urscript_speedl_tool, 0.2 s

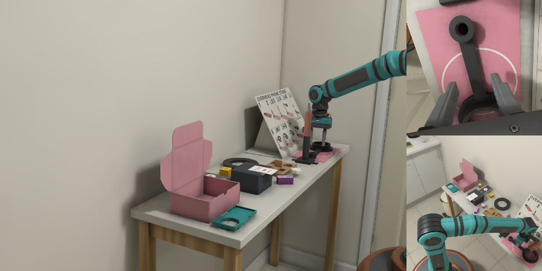R 530 502 1949, 0 100 0, -89 0 46, 46. Camera 558, 0 24 97, 100 -2 0

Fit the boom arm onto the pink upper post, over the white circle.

speedl(in_tool([0.003, 0.004, 0.051, 0.00, 0.00, 0.00]), a=5)
rq_move(148)
